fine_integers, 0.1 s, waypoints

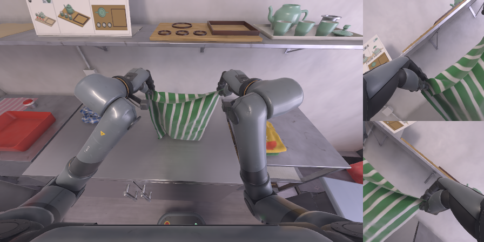R 520 -151 410, 51 9 -85, 84 14 52, 0, tips 14 43 123, 24 49 125, 6 52 126, -13 47 121. L 532 123 409, 51 -11 -85, -83 19 -52, 0, tips 16 -39 125, 24 -54 126, 6 -53 126, -13 -48 121. Base. Head 0 49. Camera 129 0 684, 66 0 -75, 0 -100 0
52037,-15056,41045,17655,20834,5845,0,1412,4260,12339,2367,4938,12457,560,5225,12641,-1259,4728,12051,53249,12270,40948,-17017,21403,-5944,0,1568,-3904,12530,2407,-5400,12591,560,-5333,12648,-1264,-4792,12128,0,0,0,3,8485

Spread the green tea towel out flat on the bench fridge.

52002,-15122,41024,17636,20847,5845,0,2229,7698,10472,2188,2786,11337,560,3897,11920,-1310,4705,12043,53206,12248,40905,-17020,21395,-5950,0,2191,-8114,10437,2201,-3030,11467,560,-3859,11872,-1223,-4848,12123,-2,0,1,-16,8487
